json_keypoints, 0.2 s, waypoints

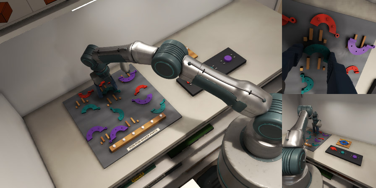R 690 278 44, -5 -20 -98, -19 -96 21, 66. Base. Camera -143 602 1074, 54 -30 -78, -60 -79 -11
{"arm": {"points": [696.3, 302.1, 161.3, 698.7, 319.1, 35.0, 682.3, 236.3, 53.0]}, "base": [0.0, 0.0, 0.000]}

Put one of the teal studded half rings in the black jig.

{"arm": {"points": [645.9, 192.2, 191.1, 656.6, 202.5, 65.0, 594.3, 150.3, 82.9]}, "base": [0.7, 0.0, 0.000]}
